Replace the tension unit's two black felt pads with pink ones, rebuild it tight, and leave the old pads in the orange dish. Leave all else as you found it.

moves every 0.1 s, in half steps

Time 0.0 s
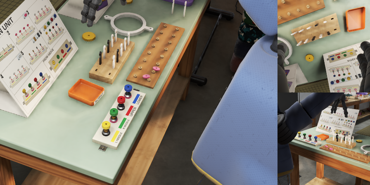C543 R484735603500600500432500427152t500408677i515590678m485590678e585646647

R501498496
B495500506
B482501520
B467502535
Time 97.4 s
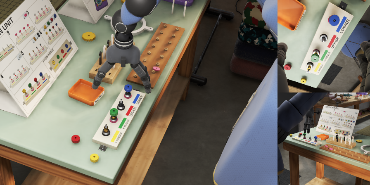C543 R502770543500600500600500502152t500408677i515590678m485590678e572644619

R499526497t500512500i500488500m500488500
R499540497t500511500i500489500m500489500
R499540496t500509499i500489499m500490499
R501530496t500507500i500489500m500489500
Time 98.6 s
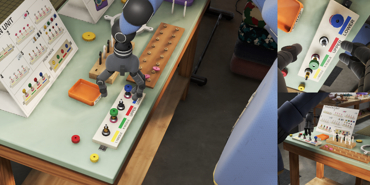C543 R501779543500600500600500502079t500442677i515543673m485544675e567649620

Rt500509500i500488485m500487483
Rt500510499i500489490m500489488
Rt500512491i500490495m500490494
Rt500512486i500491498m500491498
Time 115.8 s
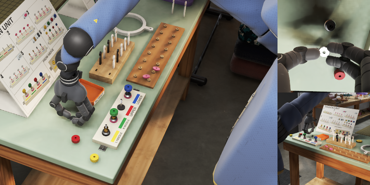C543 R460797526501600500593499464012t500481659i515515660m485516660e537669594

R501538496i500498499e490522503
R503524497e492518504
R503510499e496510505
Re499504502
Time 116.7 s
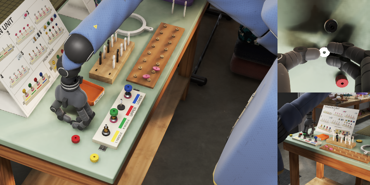C543 R460802526500600501593500464012t500482659i515516660m485516660e535672594

hold
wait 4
Rt500504498i500497498m500496498
R501500498t500501499i500499499m500498499
R503502499t500499500i500501500m500501500
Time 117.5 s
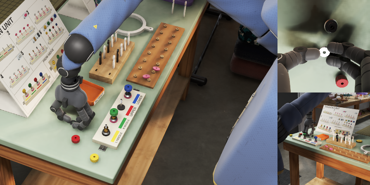C543 R460802526500600500593500464012t500481658i515516660m485516660e535672594

Rt500498500i500502500m500502500
Rt500496500i500504500m500504500
Rt500495500i500505500m500505500
R501500498t500492501i500509500m500509500
Rt500492501i500509501m500509501
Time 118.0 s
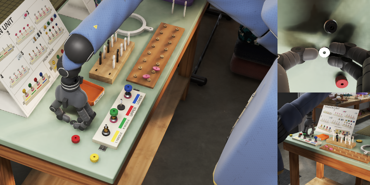C543 R460802526500600500593500464022t500477658i515521659m485520659e535672594

Ri500508501m500508501
Rt500495501m500505501
Rt500497501
Rt500499501
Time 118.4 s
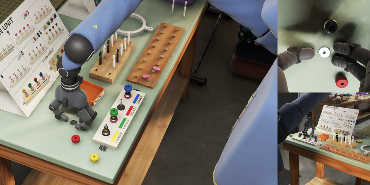C543 R460802526500600500593500464034t500471658i515527660m485527660e535672594

Rt500502500i500501500
R501500498t500505500i500498500m500499500
R501498498t500507499i500496499m500497499
R501484498m500496499
R501468498t500503499i500497499
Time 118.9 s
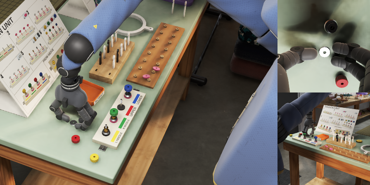C543 R460801526501600500593500464026t500477658i515525659m485525659e535672594

R501450498t500502499m500498499
R503442499t500496501i500500501m500500501
R510434501500494500500i500501501
R520434505500488500500
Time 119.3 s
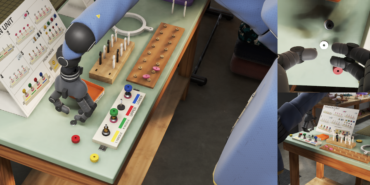C543 R461790527500600500594500465027t500475658i515524660m485524660e539665594

R543438517500482500500e543452524
R571448527500480500500e553452542
R594464535500478500500e561458560
R609480541499474497500e566468570
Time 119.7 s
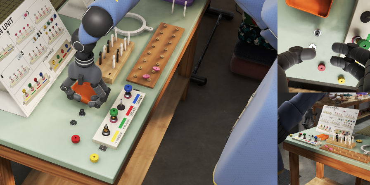C543 R474779532499600501598501479028t500474658i515524660m485524660e551654603

R614494543499474497500e565478574
R612502544501476498500e562484569
R592518535501478498500
R568536522499480496500
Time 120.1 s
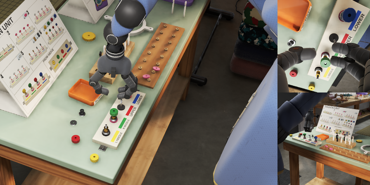C543 R496780541499600500600501497028t500474658i515524660m485524660e564650617

R538548512499488496500
R514552503
R503550499
R501548496e478528501
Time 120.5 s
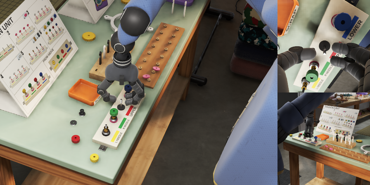C543 R501789543500600500600500502028t500474658i515524660m485524660e562656620

R501538496
R501526496
R501514498
hold
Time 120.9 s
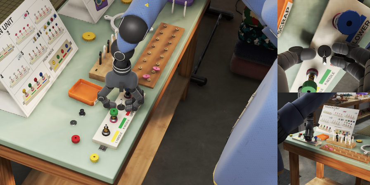C543 R501797543501600500600499502028t500474658i515524660m485524660e559660620

R501498498
hold
Rt500504500i500497500m500497500
Rt500506500i500495500m500495500
R501498498
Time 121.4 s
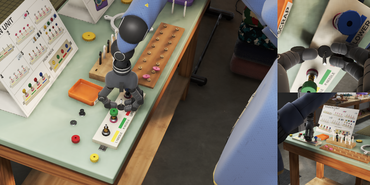C543 R501797543500600500600500502021t500478658i515521660m485521660e559660620

Rt500504500i500495500m500495500
Ri500495500m500495500
Rt500498500i500495500m500495500
Rt500499500i500499500m500499500
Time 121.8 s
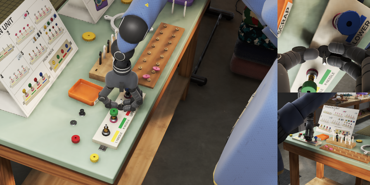C543 R501797543500600500600500502016t500478659i515517660m485517661e559660620

Rt500502499i500499499m500499499
Rt500504498i500499498m500499498
Rt500504498i500498498m500498498
Rt500505498i500496498m500496498
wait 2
R501486498
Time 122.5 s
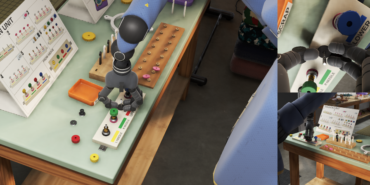C543 R501797543500600500600500502016t500479658i515518660m485518660e559660620

R501472498
R501464496
R499466496
R499466497
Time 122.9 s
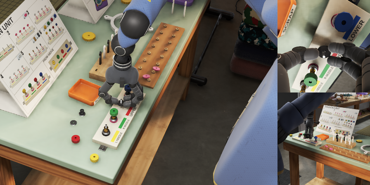C543 R501791543500600500600500502016t500479658i515518660m485518660e562656620

R499466497
R501466498
R501466496e514478496
R501464498
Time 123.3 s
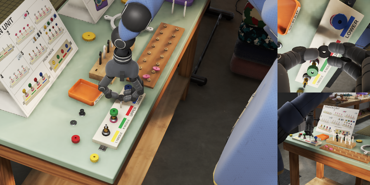C543 R501785543500600500600500502016t500479659i515518660m485518660e565652620

R499460497500496500500
R499460497500484500500
R496458501500472500500
R490458503500466500500
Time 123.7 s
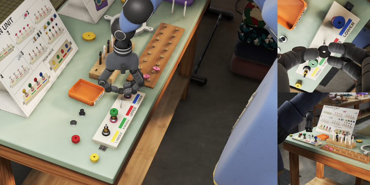C543 R501776543500600500599500513016t500479659i515518660m485518660e569647619

R485460507500464500500
R477466511500462500500
R471474515500464500500e506480483
R469484516502464501500
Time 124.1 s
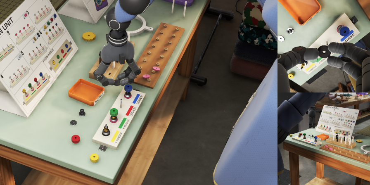C543 R496769546500600500592500539016t500479659i515518660m485518660e572642616

R465490520502464501500
R465496520500464500500
R464498519500464500500
R465498520500464500500
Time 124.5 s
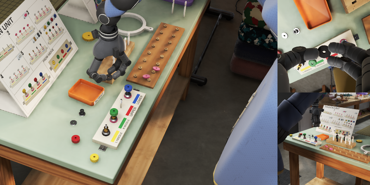C543 R489768551501600500578500562016t500479659i515518660m485518660e571640613

R465498520502464501500
R463498521501464503500
R464498519499464502500
R468498518500466500500e492496482
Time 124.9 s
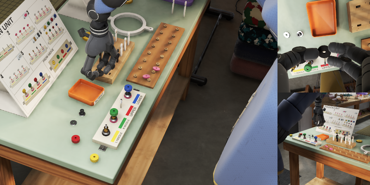C543 R482768555500600500562500579016t500479659i515518660m485518660e569640610

R471496515502470501500
R482496508501482503500
hold
hold
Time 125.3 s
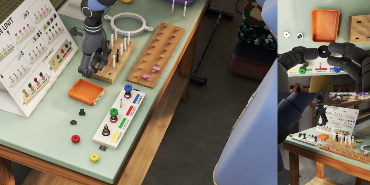C543 R477768558500600500547500588016t500479659i515518660m485518660e568639608

R501498496500500500500
hold
hold
R490508503500542500500
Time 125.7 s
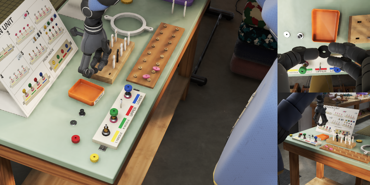C543 R477768558500600500547500589016t500479659i515518660m485518660e568639608

R481518510500586500500
R476524515500604500500e468554529
R474524514502604501500e469552523
R478528509502592501500e469552521
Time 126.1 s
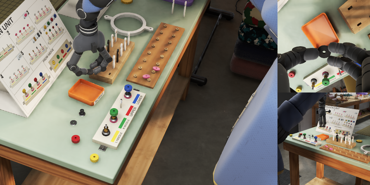C543 R472773561500600500592500539016t500479659i515518660m485518660e563648614

R480534508502576501500e470552519
R487548506500546500500e471550515
R493562502
R498570499
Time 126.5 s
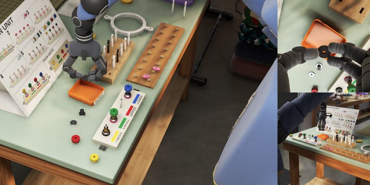C543 R469784563501600500600500503016t500479659i515518660m485518660e557658617

R501566498
R503556499502500501500
R501542496
R501522496
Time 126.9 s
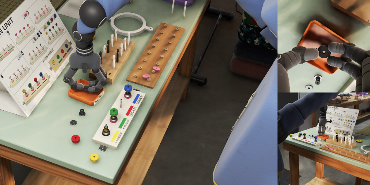C543 R469796563500600500600500503016t500479659i515518660m485518660e553666619

hold
hold
hold
Rt500504498i500497499m500497499
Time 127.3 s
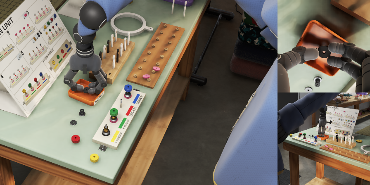C543 R469797563500600500600500504016t500479659i515518660m485518660e553666619

Rt500501500i500499500m500499500
Rt500499500i500501500m500501500
Rt500497500i500502500m500502500
Rt500496500i500504500m500504500
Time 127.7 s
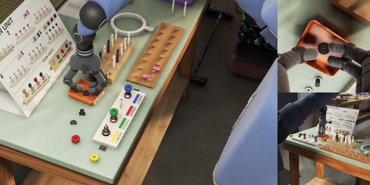C543 R469797563500600500600500504019t500478659i515519660m485519660e553666619

Rt500496500i500505500m500505500
Ri500504500
hold
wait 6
R501496498
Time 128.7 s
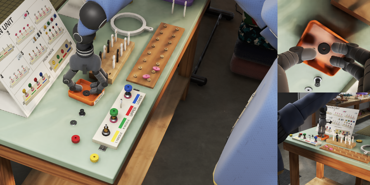C543 R469797563500600500600500504026t500475659i515523660m485523660e553666619

R501486498
R501474496
R499462496
R501454498e511476493
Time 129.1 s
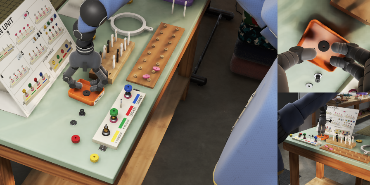C543 R469794563500600500600500504026t500475659i515523660m485523660e554664619

R511448504500510500500e521472501
R526446509500520500500
R545452518500526500500
R563462525500530500500
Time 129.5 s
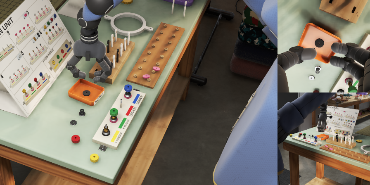C543 R474782565499600500600501492026t500475659i515523660m485523660e562658622

R585474535501536498500
R598482541501540498500e573496569
R603492543501542498500e577500570
R607500545501544498500e581506571
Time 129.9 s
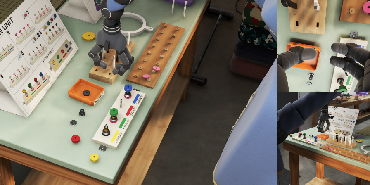C543 R491778573499600500595501468027t500475659i515523660m485523660e577656636

R605508544499542497500e580514569
R603512543499542497500e581518565
R597518539501538498500
R584524532501532498500
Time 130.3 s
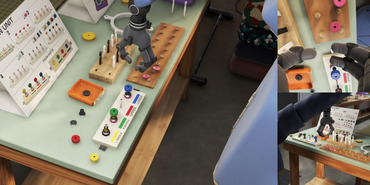C543 R515781584499600500578501438027t500475659i515523660m485523660e595659650

R562526524501520498500
R541522515
R520512505
R506502500
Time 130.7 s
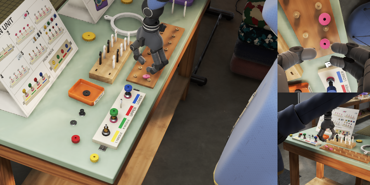C543 R525786588499600500572501431027t500475659i515523660m485523660e602663656

hold
hold
hold
R499514497479482493500t500502500i500499500m500499500
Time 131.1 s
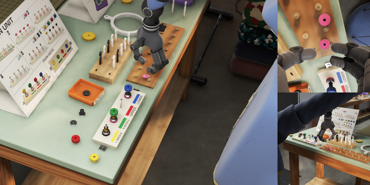C543 R525786588500600499573499432026t500475659i515523660m485523660e602663656

R498532499460466488500e532568552
R499544504455466490500e531576551
R497542501463474495500m500499500
R499536496479486499500
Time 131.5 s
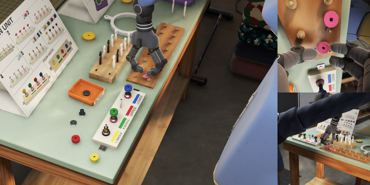C543 R524795588510596472585478453024t500476659i515522660m485522660e606676664

R500528494
R501514496
R501504498
hold
